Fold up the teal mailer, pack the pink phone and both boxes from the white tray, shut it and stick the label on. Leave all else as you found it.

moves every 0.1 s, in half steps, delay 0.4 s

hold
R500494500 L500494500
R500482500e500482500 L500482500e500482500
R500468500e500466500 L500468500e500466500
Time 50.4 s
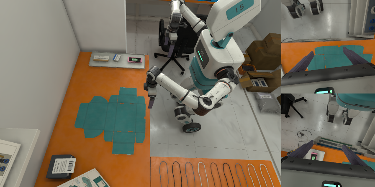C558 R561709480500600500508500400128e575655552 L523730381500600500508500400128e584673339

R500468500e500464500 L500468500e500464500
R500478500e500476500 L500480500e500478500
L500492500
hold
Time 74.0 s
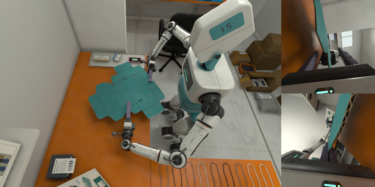C558 R527741424491494401491599495003e574693528 L490740375501500600500400500090e557718283

L498500499500500500460
L498500499500500500460
L500498500
L500498500500500500460
L500500500500500500460
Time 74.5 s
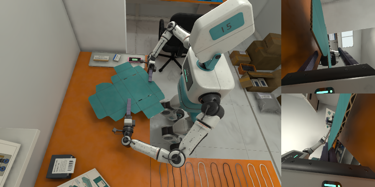C558 R527741424491494401491599495003e574693528 L490740378501500600500400500090e557719285

L500500500500500500460
L500500500500500500478
hold
hold
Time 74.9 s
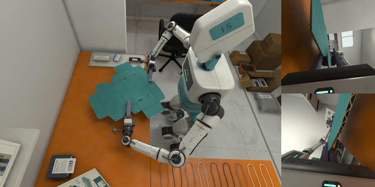C558 R527741424491494401491599495003e574693528 L490740378501500600500400500032e557719285

R501500498500502500500 L500500500499500502500
R499502494505504491500 L496500499491502514500
R499504489509508482500 L488500498484506526500
R499502486513510477500 L488500498481508533500
R497504487513508477500 L488500498482508535500
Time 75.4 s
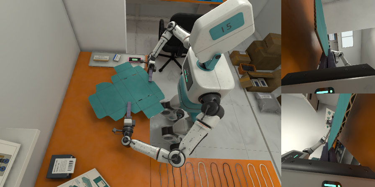C558 R527741424490494401491599495003e574693528 L490740378501500600500400500002e556719285

R496504486512508476500 L490502500482506535500
R497506485512510476500 L490502500482508535500
R496504486512510476500 L492500501482508535500
R496506486511508473500 L493502502484508536500e493476492
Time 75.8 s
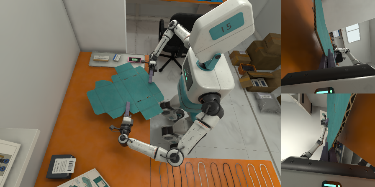C558 R527741421485504401505600503003e577691529 L488739378505511599519402510002e553716285

R494506485511508473500 L494502501484508536500
R494508485510510475500 L494502501484508536500
R494510485510508478500 L496504502485508537500
R494514485510508478500 L496506502487508536500
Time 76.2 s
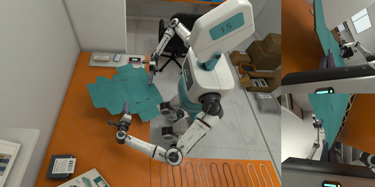C558 R527742418481515403523597510003e579688530 L486740378507525596544412520002e550712286

R494516485508510478500 L496508502487508536500
R494516485508510478500 L497510503487508536500
R494516485508508481500 L499512502489508535500
R493516484508508481500 L499512502489508535500
